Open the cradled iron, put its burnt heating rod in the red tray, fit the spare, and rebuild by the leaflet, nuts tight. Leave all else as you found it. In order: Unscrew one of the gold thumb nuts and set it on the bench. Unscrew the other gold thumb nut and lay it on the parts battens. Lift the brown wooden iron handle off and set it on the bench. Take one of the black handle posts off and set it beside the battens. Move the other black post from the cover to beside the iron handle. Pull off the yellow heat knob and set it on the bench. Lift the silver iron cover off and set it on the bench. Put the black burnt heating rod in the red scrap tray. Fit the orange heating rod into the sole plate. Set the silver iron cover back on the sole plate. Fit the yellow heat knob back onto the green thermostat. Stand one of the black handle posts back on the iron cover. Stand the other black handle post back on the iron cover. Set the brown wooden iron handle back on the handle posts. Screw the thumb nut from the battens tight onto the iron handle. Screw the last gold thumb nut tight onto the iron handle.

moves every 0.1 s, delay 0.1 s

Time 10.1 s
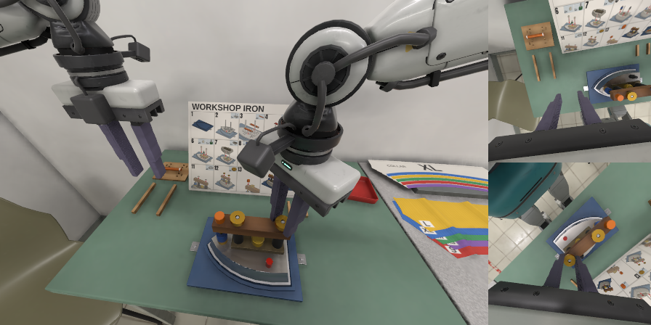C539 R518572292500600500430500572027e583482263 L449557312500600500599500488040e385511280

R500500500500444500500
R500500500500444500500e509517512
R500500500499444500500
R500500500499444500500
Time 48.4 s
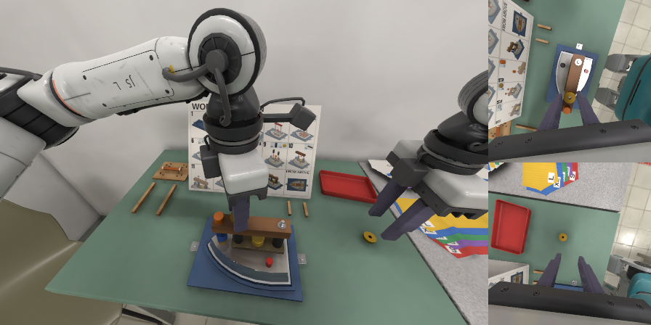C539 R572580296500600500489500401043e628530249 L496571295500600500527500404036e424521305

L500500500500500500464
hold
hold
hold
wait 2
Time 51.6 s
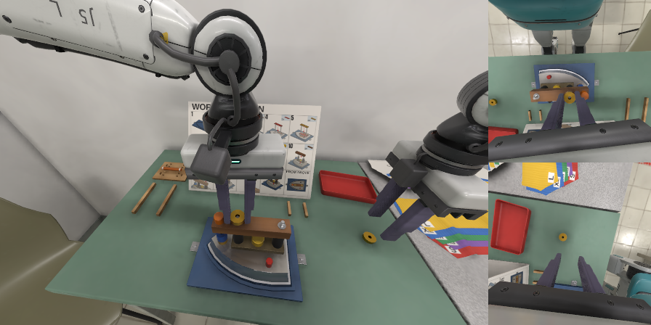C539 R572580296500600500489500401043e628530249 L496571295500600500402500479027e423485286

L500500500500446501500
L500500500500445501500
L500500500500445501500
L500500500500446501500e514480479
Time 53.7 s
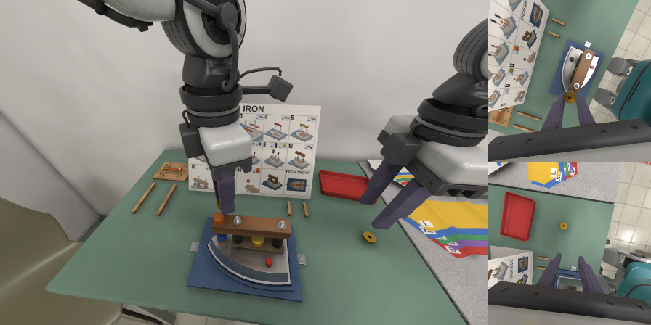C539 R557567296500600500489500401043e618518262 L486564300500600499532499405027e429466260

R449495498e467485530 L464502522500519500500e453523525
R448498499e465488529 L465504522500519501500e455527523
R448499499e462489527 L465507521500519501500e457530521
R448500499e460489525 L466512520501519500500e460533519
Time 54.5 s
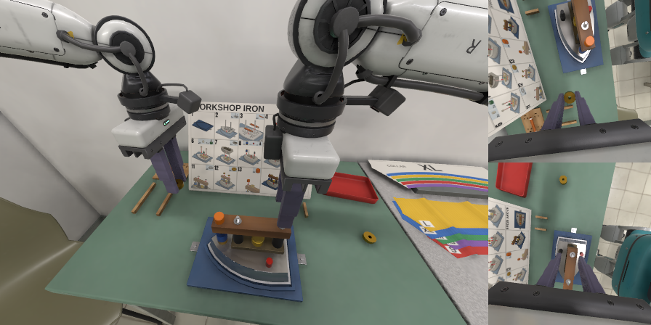C539 R512565294501600500489500401043e582508283 L457573318500600499475499403027e394495277

R476507499 L482535511501519501500e482534510
R489505500 L487538508500519500500e486532509
L490539506500519500500e490528508
R500500500 L493538504500519500500
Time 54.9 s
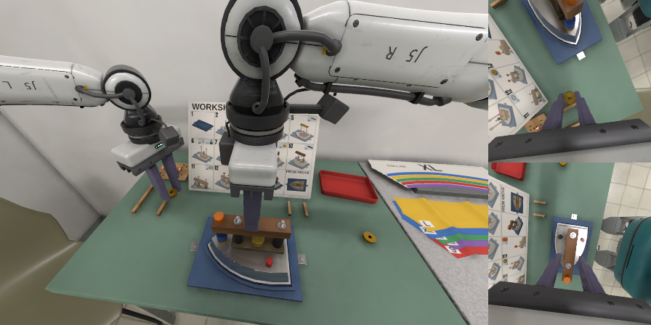C539 R503567294501600500489500401043e577508285 L449589322500600499448499414027e388509282

L496536502500519500500
R500500500 L498528501501519500500
L500519501501518499500
L500509500500511499500
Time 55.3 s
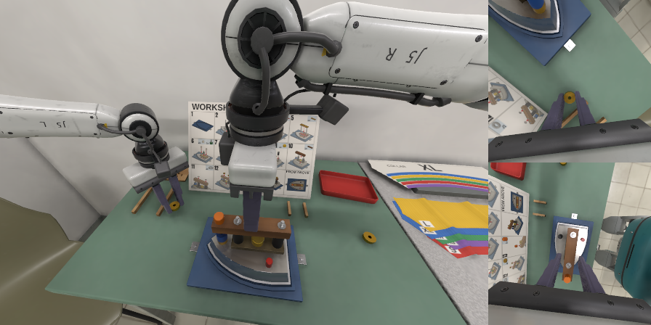C539 R503567294500600500489500401043e577508285 L447603323500600500426500433027e387515284

hold
hold
hold
hold
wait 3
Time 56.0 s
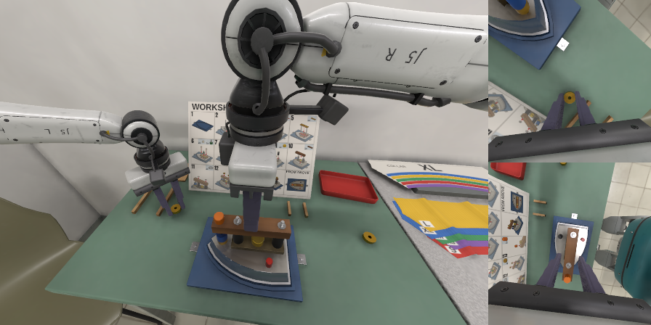C539 R503567294500600500489500401043e577508285 L447604323500600500422500437027e387515284

R499507500 L501505499
R499514499 L501509499
R499519499 L500510500
R500521500 L500507500
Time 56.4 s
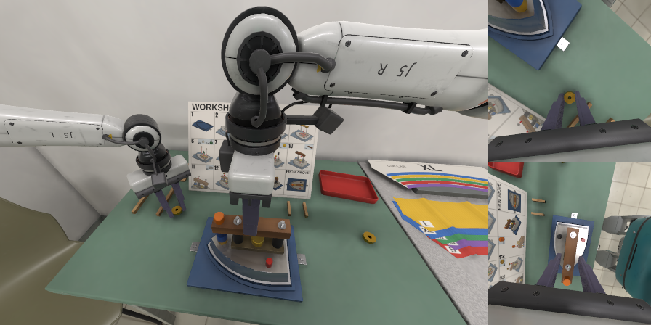C539 R502573294500600500489500401043e577511286 L448607323500600500422500438027e387517285

R500518500
R500513500
R500507500
hold
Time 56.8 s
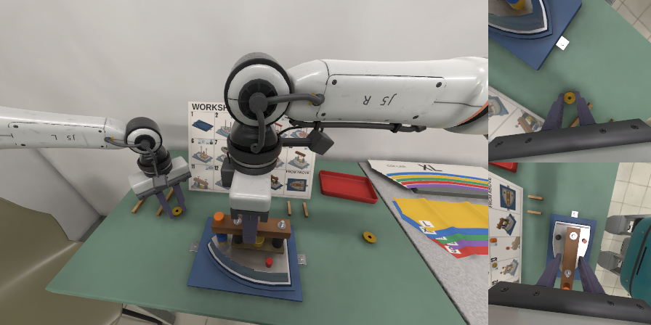C539 R502579294500600500489500401043e577514287 L448608323500600500422500437027e387517285

hold
R500500500500500500460 L501502500500500500513
R500500500500500500460
R500500501500500500460
hold
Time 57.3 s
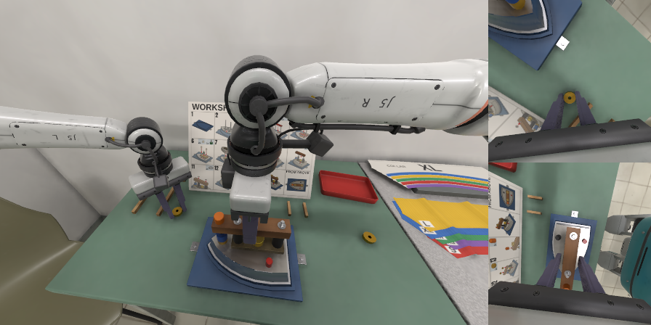C539 R502579294500600500489500401035e577514287 L448608323500600500422500438040e388517285

R500499500500500500465 L500500500
hold
hold
R500500500
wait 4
R501500500 L500496500500508500496
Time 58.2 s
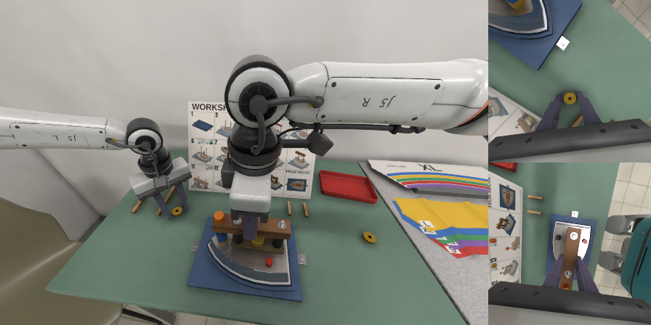C539 R502579294500600500489500401029e577514287 L448608323500600500422500437040e388517285

L500492500500516500500
R501498499 L500486500500518500500
R500495499 L500482499500518500500
R500492500 L501477499500519500500
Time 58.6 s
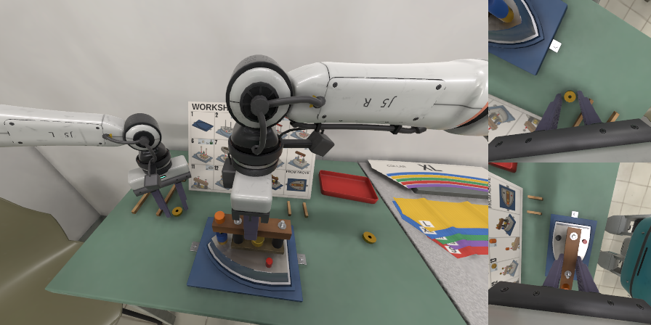C539 R503578294500600500489500401029e577513287 L448604323500600500410500456040e387516284

R500490500 L502474499500518500500
R500486500 L503472498500518500500
R500483500 L504472497500518500500
R500481500 L506473496500518500500
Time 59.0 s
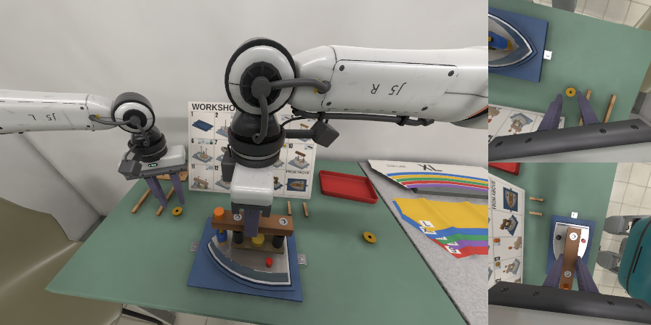C539 R503573294500600500489500401029e577511286 L449592322500600500402500483036e386513282

R502482500 L508473496499518500500
R509484499 L509473495499518500500
R519487497 L510475494500518500500
R526492496 L513476493500518500500
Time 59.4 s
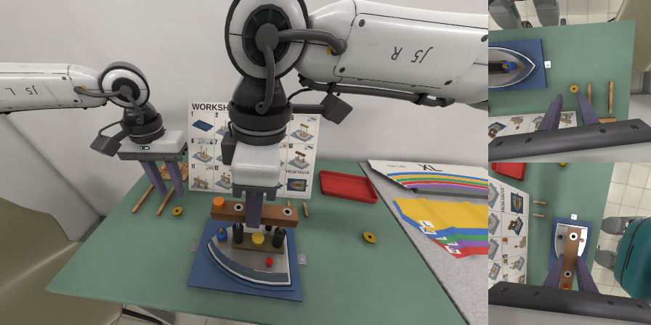C539 R506566293500600500489500401029e581508284 L452581320500600500400500510036e388509282

R530497496 L515477491500518501500
R532499496 L517480490500518500500
R532500495 L519482489500518500500e512488503
R531500495e528503485 L520485488500518500500e513488504
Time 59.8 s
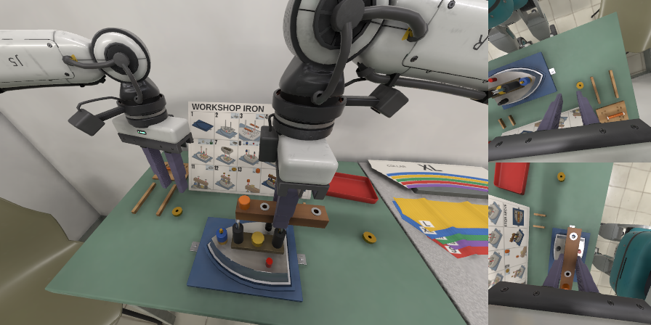C539 R518564292500600500489500401029e593510279 L459571316500600500407500537036e392504283

R531500495e528503484 L522488487499518500500e514491506
R531500496e527505484 L523491486499518500500e515493507
R531500496e526507483 L523494486500518500500e516493508
R531500496e525507482 L524496486500518500500e516494508
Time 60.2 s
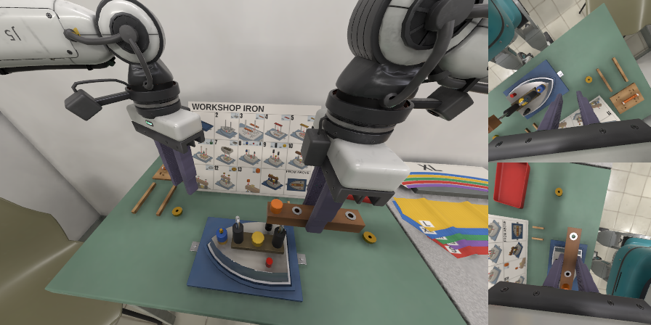C539 R532564290500600500489500401029e605512272 L469566311499600500421499561036e399501286

R531500495 L525498486500518499500e517495508
R531501495 L525499486499518499500
R530504496 L524500485499518500500
R528511497 L525500485500518500500
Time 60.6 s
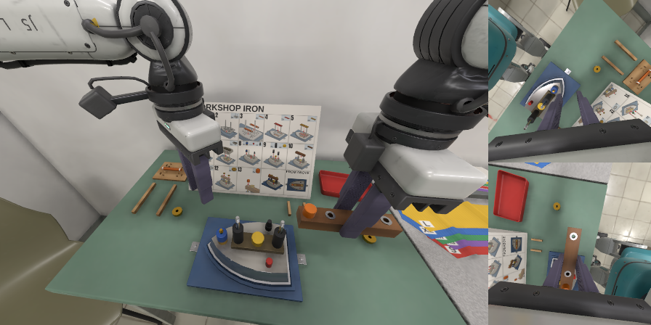C539 R546565288500600500489500401029e616516263 L479565304500600500440500580036e407499290

R525517497 L525501485500518500500
R520522497 L524503486500518500500
R516525498 L523506487500518499500
R513528498 L519512489499518499500
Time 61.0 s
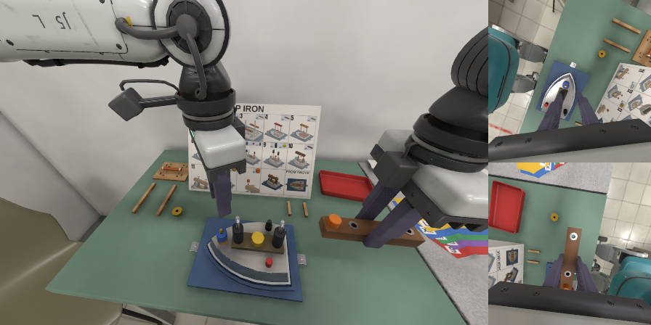C539 R556573286500600500489500401029e623523256 L490566298499600500464499593036e416498294

R510529498 L514518491499519500500
R507530499 L509521495500519500500
R505530500 L505520497500518499500e504509506
R504531499 L501515499500517499500
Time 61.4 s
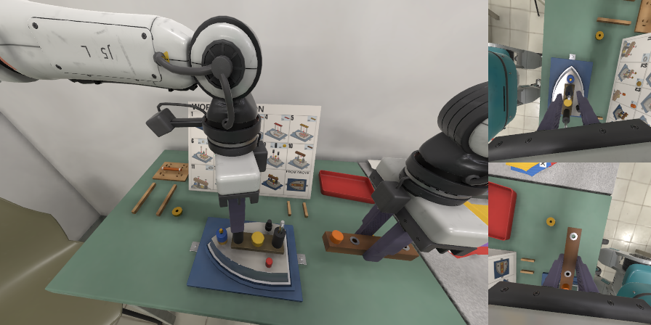C539 R560586286500600500489500401029e626530252 L496574295500600500492500600036e421503298

R503530499e505511494 L500510500500517500500
R502529500e503508496 L500505501500511500500
R502527500
R501522500
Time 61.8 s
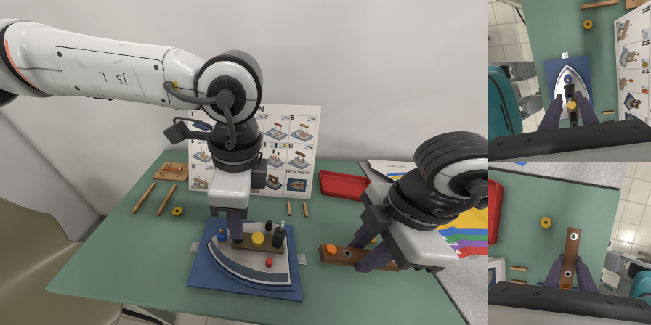C539 R561599285500600500489500401029e627534251 L496578295500600500512500599036e421505299

R500516500
R500508500
R500502500
hold
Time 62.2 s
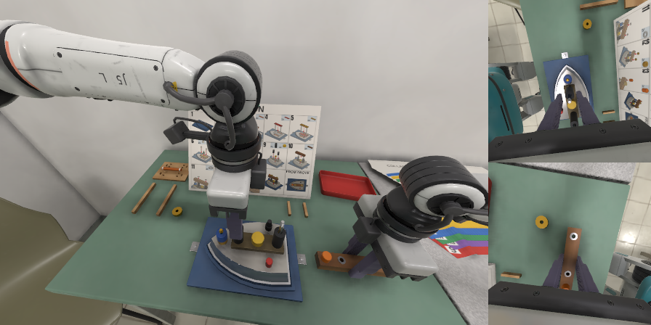C539 R561605285500600500489500401029e628536251 L496578295500600500512500599036e421505299

hold
R500504500 L500509500
R500508500 L500518500
R500509500 L500520500
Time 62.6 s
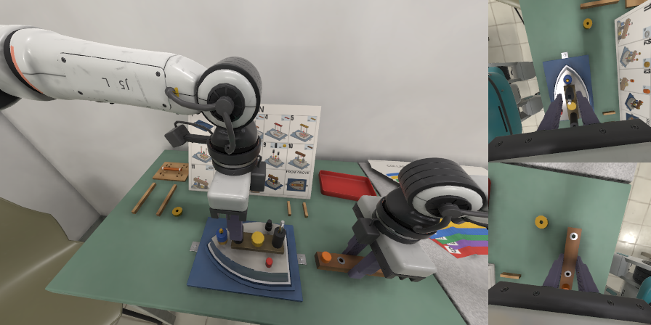C539 R561607285500600500489500401029e628537251 L496581295500600500511500599036e421506299

R500507500 L500516499
R500504500 L500509499
hold
hold
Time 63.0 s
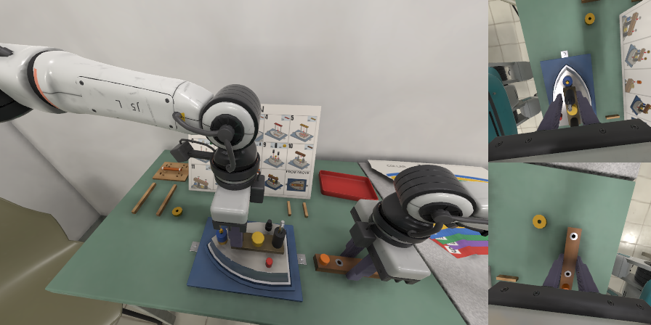C539 R561609285500600500489500401029e628538251 L496586295500600500512500599036e422508300

R500501500500500500513 L500500500500500500464
hold
hold
hold
hold
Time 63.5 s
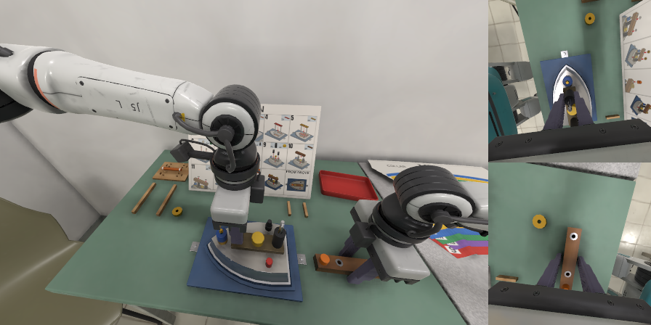C539 R561609285500600500489500401042e628538251 L496586294500600500512500599023e422508300

hold
R500492500 L500490500
R500484500 L500479500
R500476500 L500467500
R500470500500500500494 L500460500
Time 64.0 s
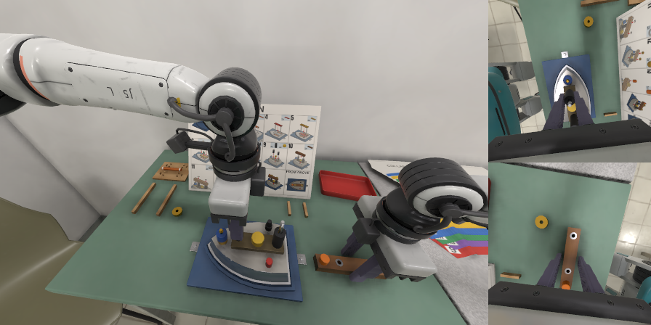C539 R561603285500600500489500401042e628536250 L496578295500600500511500599023e421505299

R499462500 L500457500e499481490
R496456500 L498460502e498482490
R491452501 L486470511
R485451503e487474516 L472482521
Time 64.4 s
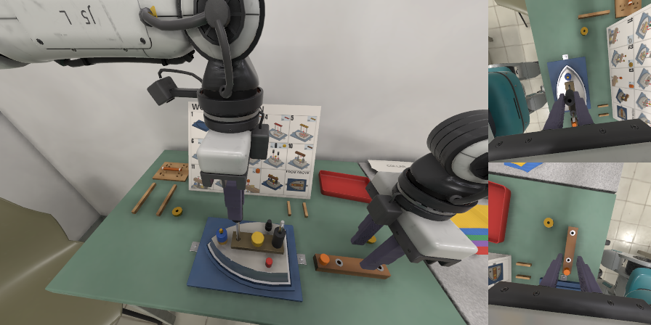C538 R559584286500600501489501401036e626528253 L493561297500600500512500599023e418499295

R475454505 L462492528
R466461505 L458499532
R458473506 L457507533
R451484508 L459515531
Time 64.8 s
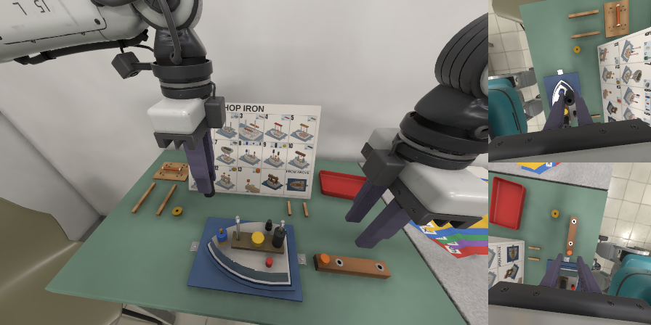C539 R545567288500600500489500401036e615517265 L476560310500600500512500599023e404505292

R448492509e458482533 L464526527e474518493
R448500508e458486529 L470536522e478519494
R454513507 L478545516e483521497
R462525506 L485550512
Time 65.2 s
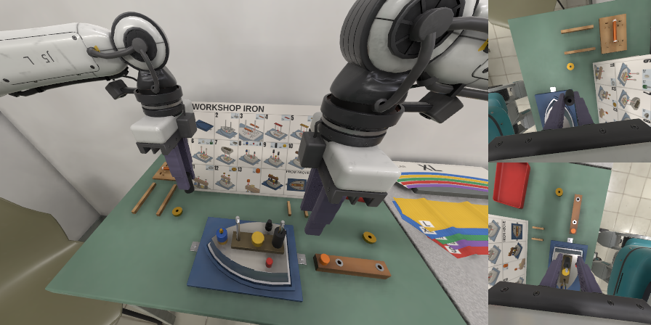C539 R524567291501600500489500401036e596511278 L463575319500600500511500599023e394514290

R478528504 L490552508
R491526502 L494550505
R498515501 L498541502
R500505500 L499529500
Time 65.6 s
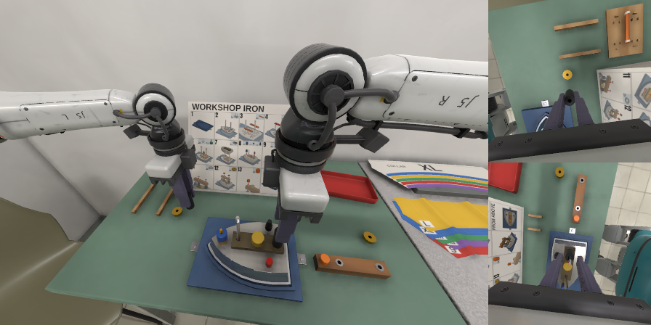C539 R517577292501600500489500401036e591515282 L460596322500600500512500599023e392524291

R501500500 L499514500
L500504500
hold
hold
hold
